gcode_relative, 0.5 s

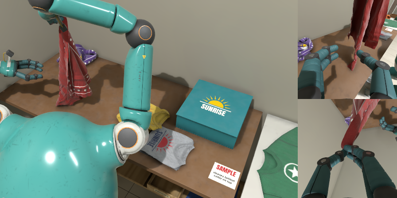R 408 73 465, 77 22 -61, -51 78 -36, 0, tips 0 -6 145, 12 -1 145, -12 5 148. L 421 234 191, 37 -86 -35, -92 -40 0, 45, tips 0 32 146, 12 -31 147, -12 -31 147. Base. Camera -452 -359 897, 73 9 -68, 13 -99 0

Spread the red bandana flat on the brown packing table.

T1 G91 G1 X0.0 Y0.0 Z0.0 A0.0 B0.0 C0.0 S0.1
T2 G91 G1 X0.0 Y0.0 Z0.0 A0.0 B0.0 C0.0 S45.6
